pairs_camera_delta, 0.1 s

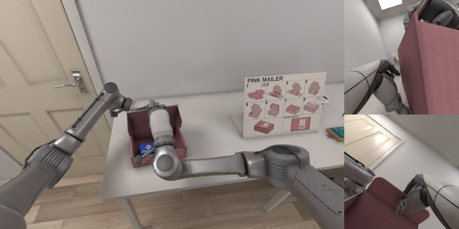R -71 -18 627, -17 -35 92, -6 -93 -36, 0, tips 20 49 120, 19 64 124, 7 47 71, -11 44 64. L -67 38 769, 55 75 36, -83 52 19, 74, tips 9 11 133, 16 -112 134, 7 -47 80, -11 -44 71. Base. Camera 645, 0 -74 -67

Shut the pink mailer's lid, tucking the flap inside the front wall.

R: position x=-1 y=+25 z=+17 rotation rx=+7.4 ry=-1.4 rz=+0.8 grip=+1 thumb thumb_x=+2 thumb_y=+16 thumb_z=-8 index index_x=+5 index_y=-23 index_z=-13 middle middle_x=+0 middle_y=+0 middle_z=-3 ring ring_x=+0 ring_y=+1 ring_z=-3 | L: position x=+0 y=+1 z=+2 rotation rx=+0.4 ry=+0.4 rz=+0.3 grip=-1 thumb thumb_x=+0 thumb_y=-1 thumb_z=+0 index index_x=+1 index_y=+0 index_z=+0 middle middle_x=+0 middle_y=+0 middle_z=-1 ring ring_x=+0 ring_y=+0 ring_z=+0 | base forward=+0 left=+0 turn_left=+0.0
